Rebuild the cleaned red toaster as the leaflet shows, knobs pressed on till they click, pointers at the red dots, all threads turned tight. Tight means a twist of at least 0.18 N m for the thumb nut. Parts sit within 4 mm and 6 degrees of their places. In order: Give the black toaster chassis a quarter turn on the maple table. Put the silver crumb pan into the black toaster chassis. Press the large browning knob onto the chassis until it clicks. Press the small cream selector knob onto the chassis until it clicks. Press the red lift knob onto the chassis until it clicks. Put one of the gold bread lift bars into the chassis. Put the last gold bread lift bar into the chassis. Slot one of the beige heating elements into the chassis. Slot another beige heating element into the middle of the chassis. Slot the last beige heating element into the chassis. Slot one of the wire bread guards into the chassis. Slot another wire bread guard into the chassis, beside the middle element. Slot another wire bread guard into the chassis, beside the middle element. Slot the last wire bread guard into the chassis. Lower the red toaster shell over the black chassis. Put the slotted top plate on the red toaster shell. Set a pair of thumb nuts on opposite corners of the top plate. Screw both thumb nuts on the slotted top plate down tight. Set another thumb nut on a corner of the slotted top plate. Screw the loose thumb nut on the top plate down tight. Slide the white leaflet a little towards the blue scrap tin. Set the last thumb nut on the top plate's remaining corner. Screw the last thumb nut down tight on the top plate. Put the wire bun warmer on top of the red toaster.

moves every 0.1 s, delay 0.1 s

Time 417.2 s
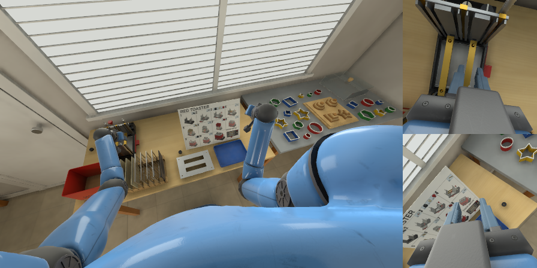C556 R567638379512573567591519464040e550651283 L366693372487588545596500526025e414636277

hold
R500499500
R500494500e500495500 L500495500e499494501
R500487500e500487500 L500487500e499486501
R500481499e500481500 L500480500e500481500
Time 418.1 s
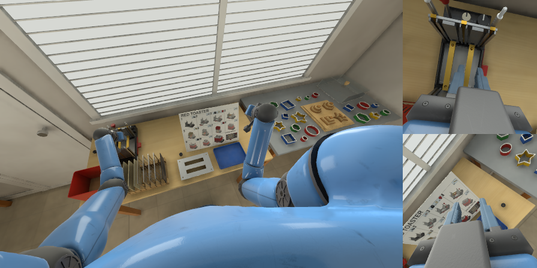C556 R567638379512573568591519464040e550651283 L366693372487588545596500526025e414636277

R500500500
hold
hold
L502491490500500500490
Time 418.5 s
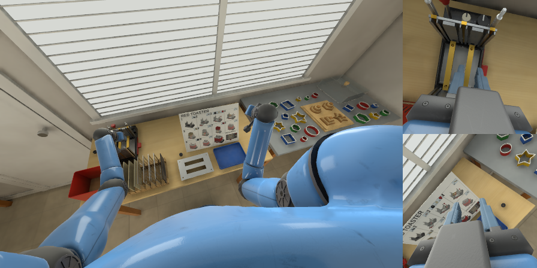C556 R567638379512573567591519464040e550651282 L366693371488588545596500526025e414636277

L503483479
L501479468
L498478460499499501500
L500484454498499501500
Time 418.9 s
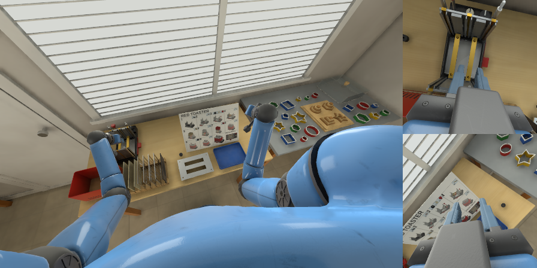C556 R567638379512573567591519464040e550651282 L366685359487588545596501527016e418643266

L504491451497499500500
L511498452496499499500
L516502452494500499500
L519504452493500498500
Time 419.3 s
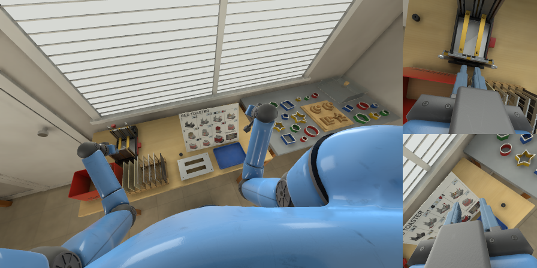C556 R567638379512573567591519464040e550651282 L370683337486591539596502528015e425649253

L522505453493500497500
L523507454493500496500
L522509455493500496500
L519511459493500497500
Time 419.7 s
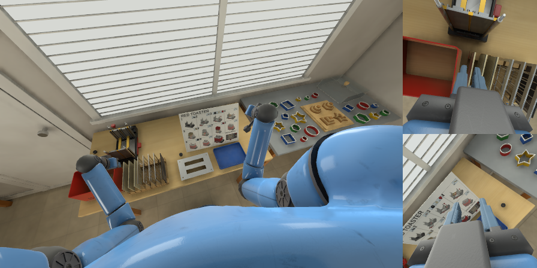C556 R567638379512573567591519464040e550651283 L381686315491595529596500528015e434653240

L515511464495499498500
L509509474497499499500
L505507484498500499500
L502504492
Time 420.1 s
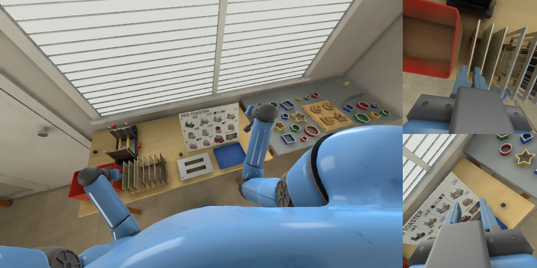C556 R567638379512573567591519464040e550651283 L384690305493597525596500528015e440654233

hold
hold
hold
hold
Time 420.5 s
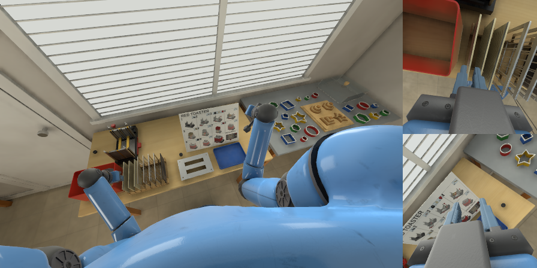C556 R567638379512573567591519464040e550651282 L385690304493597525596500528015e440654232

L500508502500501500500
L499517504
L499521503500501500500
L499520502
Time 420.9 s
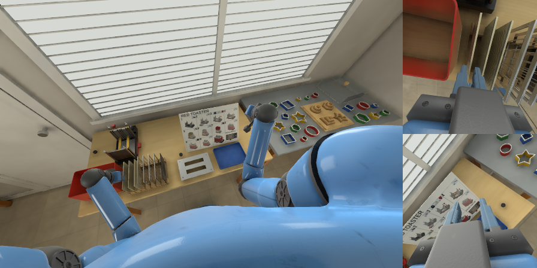C556 R567638379512573567591519464040e550651282 L384698306494597525596499527015e440654232

L500516500
L501510499
L501505499
L500501500
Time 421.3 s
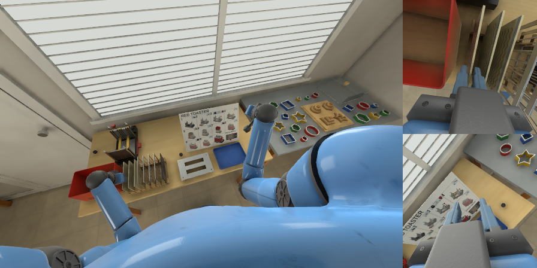C556 R567638379512573567591519464040e550651282 L384702306494597525596500527015e441654232

hold
L500500500500500500485
L500500500
hold
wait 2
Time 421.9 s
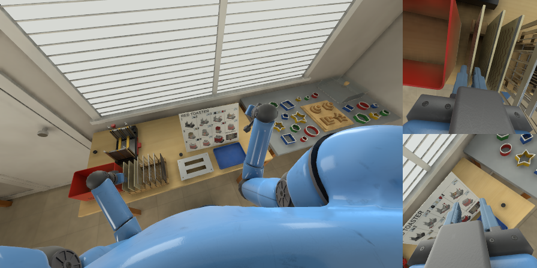C556 R567638379512573567591519464040e550651282 L384702306494597525596500527004e441654232

hold
hold
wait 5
L499488499
L499476499
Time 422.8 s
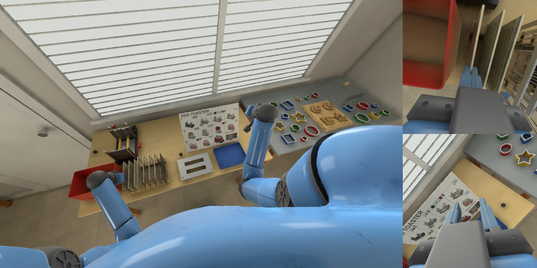C556 R567638379512573567591519464040e550651282 L384698305494597525596499527003e441654232

L500465500
L499459502500500501500
L494455507
L489454514501500500500
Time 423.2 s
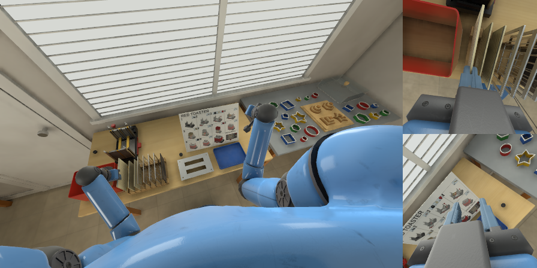C556 R567638379512573568591519464040e550651283 L382680308493596525596500527003e437654236

L484455521502500501500
L479457526504500503500
L476461530506500504500
L474465534507500505500
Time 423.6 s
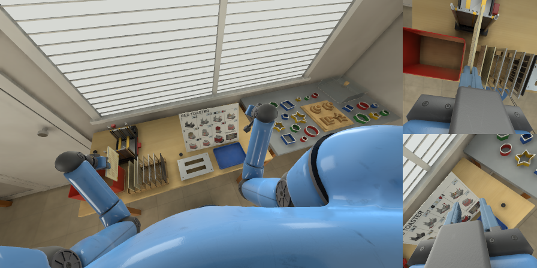C556 R567638379512573567591519464040e550651282 L375663318489595530596502527003e426650249

L475472539506499505500
L476479544505499504500
L479489548502500502500
L482498549498501499500
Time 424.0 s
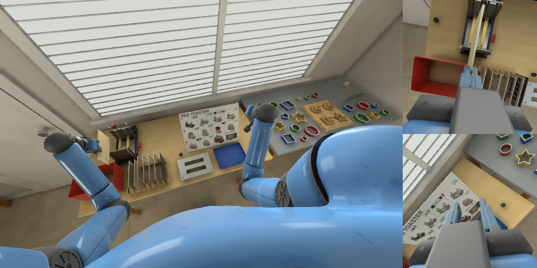C556 R567638379512573568591519464040e550651283 L364654337484592536596505528003e415643264

L483507548495501496500
L481514543493500495500
L476517534494500496500
L473517523496500497500
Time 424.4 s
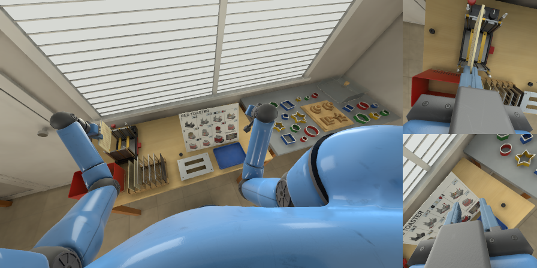C556 R567638379512573567591519464040e550651282 L354660357492596526596501526003e405630279

L476514513498500498500
L483509505
L492504501
L498501500
